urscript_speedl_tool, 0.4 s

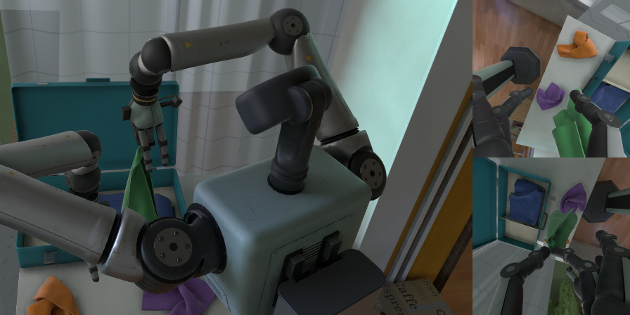R -144 751 1037, -5 99 14, 57 14 -81, 1, tips 0 -11 144, 23 77 145, 0 8 145, -23 82 144. L -242 950 852, 1 100 1, -55 0 83, 60, tips 0 40 145, 23 -103 129, 0 -38 147, -23 -102 130. Base. Camera 1320, 8 59 80, 99 -13 0

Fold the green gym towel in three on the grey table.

speedl(in_tool([0.000, 0.000, 0.000, 0.00, 0.00, 0.00]), a=5) # right
rq_move(255) # right
set_thumb([0.000, 0.000, 0.000]) # right
set_index([0.000, 0.000, 0.000]) # right
set_middle([0.000, 0.000, 0.000]) # right
set_ring([0.000, 0.000, 0.000]) # right
speedl(in_tool([0.000, 0.000, 0.000, 0.00, 0.00, 0.00]), a=5) # left
rq_move(133) # left
set_thumb([0.000, 0.000, 0.000]) # left
set_index([0.000, 0.000, 0.000]) # left
set_middle([0.000, 0.000, 0.000]) # left
set_ring([0.000, 0.000, 0.000]) # left
set_base([0.000, 0.000, 0.000])
